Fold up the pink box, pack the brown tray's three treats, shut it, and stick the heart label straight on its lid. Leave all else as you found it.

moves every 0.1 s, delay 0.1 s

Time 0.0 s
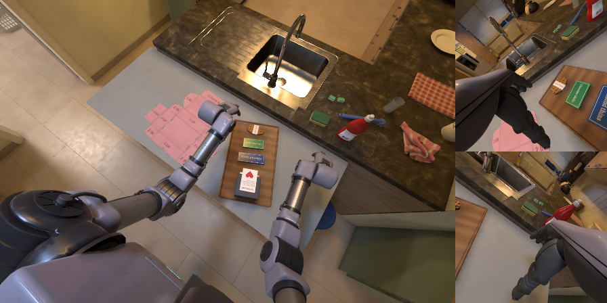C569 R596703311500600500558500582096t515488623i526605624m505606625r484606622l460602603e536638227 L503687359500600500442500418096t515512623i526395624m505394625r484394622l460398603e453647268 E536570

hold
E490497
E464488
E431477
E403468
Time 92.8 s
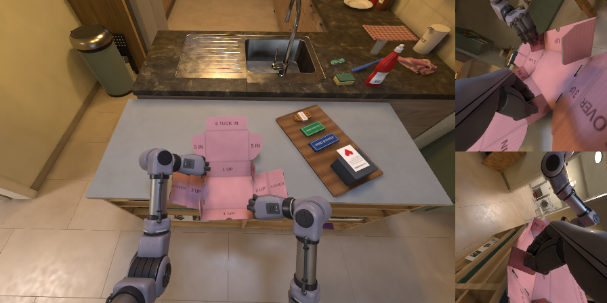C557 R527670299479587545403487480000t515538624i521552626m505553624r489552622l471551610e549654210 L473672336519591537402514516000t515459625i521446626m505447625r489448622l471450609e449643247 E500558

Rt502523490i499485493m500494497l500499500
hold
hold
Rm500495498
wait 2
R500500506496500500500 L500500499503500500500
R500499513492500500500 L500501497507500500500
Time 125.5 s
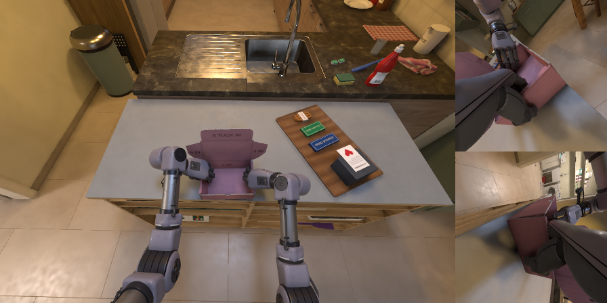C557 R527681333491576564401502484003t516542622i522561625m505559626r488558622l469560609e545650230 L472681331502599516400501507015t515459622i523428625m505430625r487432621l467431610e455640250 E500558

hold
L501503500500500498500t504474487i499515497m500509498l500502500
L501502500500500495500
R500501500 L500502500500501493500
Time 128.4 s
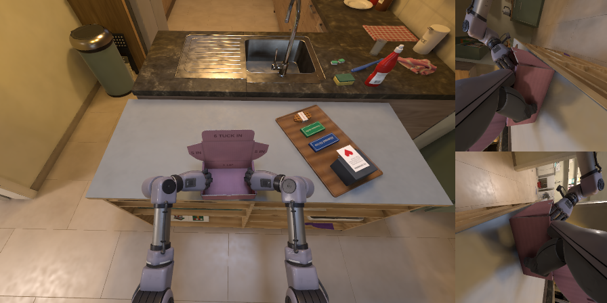C557 R528681333482571568402496479004t517540623i522560625m505558625r488558622l469561609e551651229 L472681331513577562401506514005t516455622i522434625m505436625r488436621l469437610e452651228 E500558

R499511497505499500500t500510497i499493498r500498499 L499506498509500501500t500493497i501502500l499500500
R500511497r500497499 L499509497t498493497i501502500l499500500
R500513497 L500512496504501500500t498492497i501503499l500502499
R500514497 L500514496505501501500t499493497i500505498m500504498
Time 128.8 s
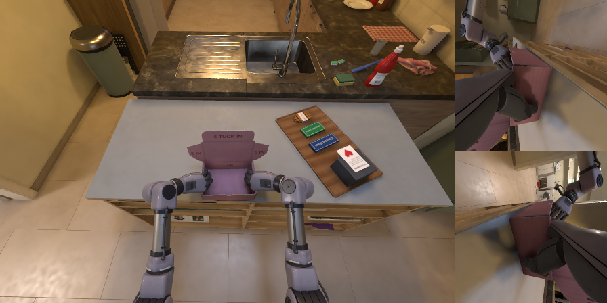C557 R528681333482571568402496479004t517540623i522560625m505558626r488557622l469561609e551651228 L472681331512571570401504513005t517455622i522434625m505436625r488436621l469437610e452652224 E500558

R500514497506498500500 L499515496
L499516496505501501500
R500514497506499499500 L499515495505501501500i500504499m500504499l500499500
R499511497503500498500 L500512496502499503500
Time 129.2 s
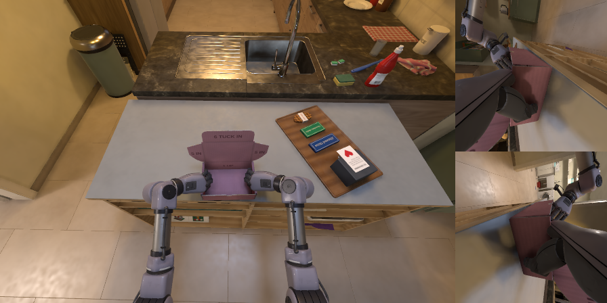C557 R528681333482571568402496479004t517539623i522559625m505558625r488557622l469561609e551651228 L472681331513571570401505513005t517456622i522435624m505436625r488436621l469437609e452652224 E500558

R499508497500501496500 L500509496499498504500
R499504498498503496500 L500505497497497505500
R499501498497503496500 L500502498496497505500
R499500499498502497500 L501501498498498504500
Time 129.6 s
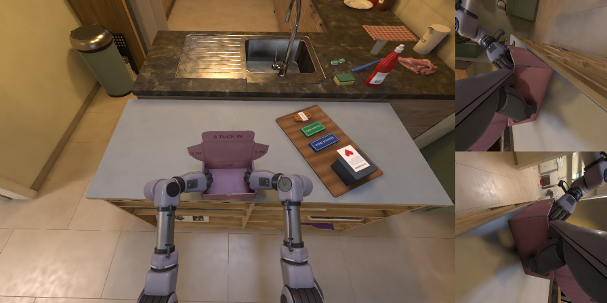C557 R528681333488576564402500482005t515539623i522560625m505558625r488557622l469561609e548650230 L472681331507576565400501510005t516455622i522435624m505436625r488436621l468436609e455651225 E500558

hold
hold
hold
Lt501494498i500503499m500503499
Lt500498500i500501500m500501500
